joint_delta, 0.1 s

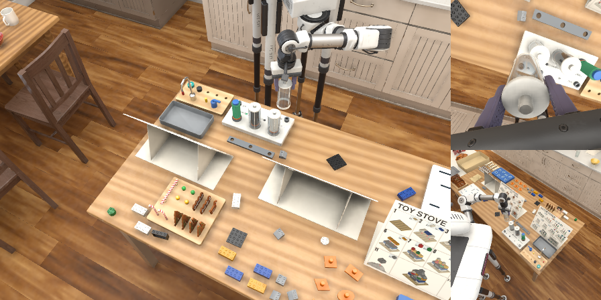R joints -30 115 66 116 57 99 -86, 541 -220 1158, 0 1 -100, -14 -99 -1, 55. Torso joints 661. Base. Camera 1521 -589 2249, -56 6 -82, 21 97 -8

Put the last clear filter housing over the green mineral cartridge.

R589504507491502494348490
